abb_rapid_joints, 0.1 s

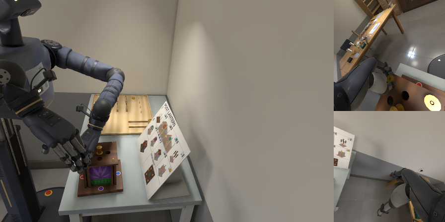R joints 94 95 -63 127 82 -90 45, 399 -420 417, 0 0 -100, 97 -26 0, 96, tips 15 -12 123, 21 106 124, 4 106 125, -13 107 122, -28 104 102. L joints 74 3 -91 94 90 -56 -28, 347 -176 173, 0 1 -100, 40 92 1, 17, tips 16 -31 124, 23 -62 125, 7 -64 125, -10 -41 58, -21 -40 53. Torso joints 766. Base. Camera 614 -836 817, 5 87 -50, 99 1 11
T_ROB_R: MoveAbsJ [94.5,95.1,-63.0,126.5,81.9,-89.5,44.7], vmax, fine, tool0;
T_ROB_R: g_MoveTo 96.0;
T_ROB_R: Set_thumb [15.0,-12.1,123.1];
T_ROB_R: Set_index [21.1,105.7,124.2];
T_ROB_R: Set_middle [4.0,106.3,125.3];
T_ROB_R: Set_ring [-12.5,106.7,121.6];
T_ROB_R: Set_little [-28.1,104.4,102.2];
T_ROB_L: MoveAbsJ [74.3,3.0,-90.7,93.8,90.2,-56.3,-27.6], vmax, fine, tool0;
T_ROB_L: g_MoveTo 16.8;
T_ROB_L: Set_thumb [16.3,-30.9,124.0];
T_ROB_L: Set_index [23.2,-61.8,124.7];
T_ROB_L: Set_middle [6.6,-63.6,124.7];
T_ROB_L: Set_ring [-9.6,-40.7,57.7];
T_ROB_L: Set_little [-21.3,-40.3,53.0];
Set_torso [766.2];
Set_base [0.0,0.0,0.0];

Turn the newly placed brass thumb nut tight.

T_ROB_R: MoveAbsJ [94.5,95.1,-63.0,126.3,82.0,-89.5,44.5], vmax, fine, tool0;
T_ROB_R: Set_thumb [14.9,-12.0,123.1];
T_ROB_L: MoveAbsJ [73.9,-3.0,-88.8,81.4,105.1,-68.7,-59.5], vmax, fine, tool0;
T_ROB_L: g_MoveTo 1.7;
T_ROB_L: Set_thumb [15.1,-45.4,119.7];
T_ROB_L: Set_index [22.3,-56.4,123.0];
T_ROB_L: Set_middle [5.9,-56.9,122.0];
T_ROB_L: Set_ring [-10.1,-41.4,56.9];
T_ROB_L: Set_little [-21.2,-41.1,51.7];
Set_torso [765.4];
Set_base [0.2,0.0,0.0];
